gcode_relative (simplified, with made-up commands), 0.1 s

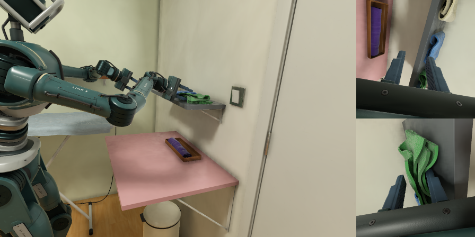R 697 -50 354, 95 0 -31, -31 -1 -95, 36. L 505 160 355, 88 0 -47, 47 0 88, 36. Base. Camera 244 -926 490, 41 88 -26, 91 -40 7

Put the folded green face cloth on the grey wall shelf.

T1 G91 G1 X-4.0 Y0.0 Z0.0
